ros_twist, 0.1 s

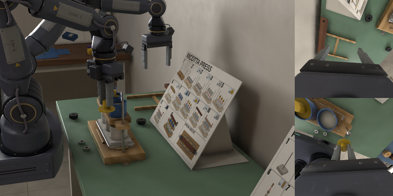R 298 -210 205, 0 -1 -100, 49 -87 1, 20. L 584 202 193, -1 0 -100, -98 -19 1, 92. Base. Camera 61 -1455 645, 26 91 -32, 96 -28 0

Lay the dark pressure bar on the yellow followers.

right_twist: {linear: {x: 0.060, y: 0.194, z: 0.069}, angular: {x: 0.00, y: 0.00, z: 0.00}}
right_gripper: {position: 0.010}
left_twist: {linear: {x: 0.143, y: 0.181, z: -0.078}, angular: {x: -0.02, y: 0.05, z: -0.40}}
left_gripper: {position: 0.092}
cmd_vel: {linear: {x: 0.000, y: 0.000}, angular: {z: 0.00}}
